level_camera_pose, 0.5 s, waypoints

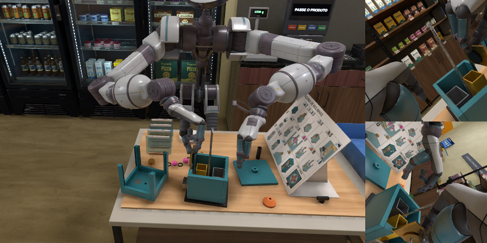R 42 568 785, 1 85 -53, 92 -21 -32, 0, tips 22 49 153, 26 68 154, 9 56 78. L 225 610 778, -11 95 -29, 35 31 88, 33, tips 21 -21 153, 21 -95 155, 8 -54 93. Base. Camera 764, 1 50 87, 100 -1 0
R511642446501585447592479468000t500500500i500500500m500500500 L556653445489595471535531588033t500500500i500500500m500500500 B500500500

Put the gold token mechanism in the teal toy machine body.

R511644446501585447592479468000t504515495i502485494 Lt500499500i500499500m500501500
